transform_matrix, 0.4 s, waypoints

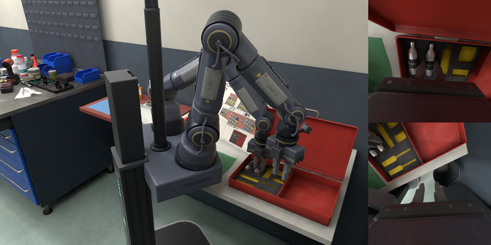R 252 -392 182, 0 0 -100, 16 -99 0, 26. L 354 -175 34, 0 0 -100, 50 -86 0, 20. Base. Camera -328 -930 741, 36 82 -45, 91 -41 -2
right matrix: 0.987 0.158 0.001 0.252 0.158 -0.987 0.002 -0.392 0.002 -0.002 -1.000 0.182; gripper: 0.026
left matrix: 0.863 0.504 -0.003 0.354 0.505 -0.863 0.003 -0.175 -0.001 -0.004 -1.000 0.034; gripper: 0.020
base: 0.000 0.000 0.000

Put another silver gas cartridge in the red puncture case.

right matrix: 0.987 0.158 0.001 0.253 0.158 -0.987 0.003 -0.391 0.002 -0.003 -1.000 0.182
left matrix: 0.861 0.509 -0.002 0.354 0.509 -0.861 0.002 -0.175 -0.001 -0.003 -1.000 0.034; gripper: 0.035
